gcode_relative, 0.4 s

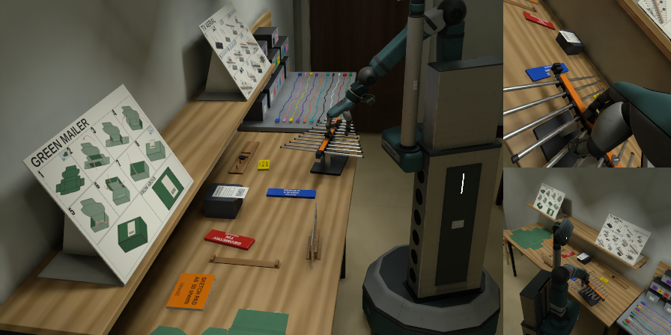R 89 388 161, 0 0 -100, 11 99 0, 28, tips 15 15 125, 16 72 125, 6 43 74. Base. Camera -1790 971 1025, 88 -12 -45, -16 -98 -7

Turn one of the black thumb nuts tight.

G91 G1 X17.0 Y15.0 Z-0.2 A-0.2 B-0.1 C-2.3 S31.7
M100 (index) -0.3 3.7 0.8
